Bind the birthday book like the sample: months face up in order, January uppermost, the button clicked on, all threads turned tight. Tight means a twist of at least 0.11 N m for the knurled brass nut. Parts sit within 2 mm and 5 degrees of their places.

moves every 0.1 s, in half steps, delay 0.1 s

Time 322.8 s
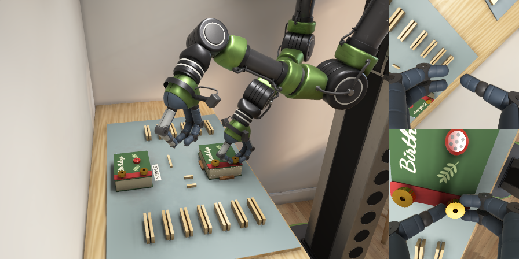C529 R534653471500600500586500551016t500483628i512516630m488515630e596578550 L491595401492598480441479422015t500517629i512484631m488484631e588572438

R502500502500558500500
R502500502500592500500
R502498502500620502500
R502498500500636502500
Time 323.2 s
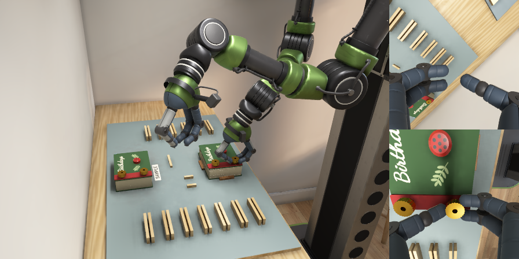C529 R534653471501600500599499515015t500483628i512515630m488515630e593578546 L491595401492598480441479422015t500517629i512484631m488484631e588572438

R502498500500644502500t500507497i500495498m500494497
R502498500502646502500t500508496i500494498m500493497
R502498500502646500500t500509495i500493497
R502498500502644500500t500510495m500492496
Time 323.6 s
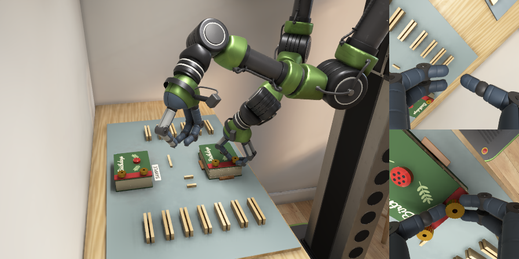C529 R534653472500600500576500434015t500483628i512515630m488514630e586576533 L491595401492598480441479422015t500517629i512484631m488484631e588572438

R502498500502622500500
R502498500502586500500t500509495
R502498500500540498500t500504498i500497499m500497499
R502498500500502498500t500499500i500499500m500500501
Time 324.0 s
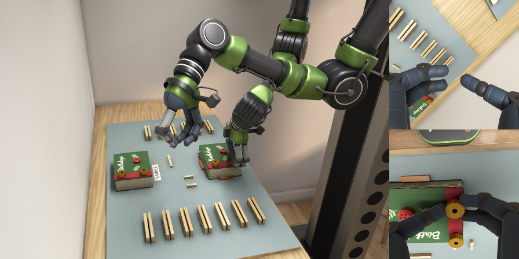C529 R534653472499600501518501402015t500483628i512515630m488514630e581573525 L491595401492598480441479422015t500517629i512484631m488484631e588572438

R500498500498454498500t500498500i500502500m500502500
R500498500500408500500t500498500i500503500m500503500
R500498500500374500500
R502500502500360500500
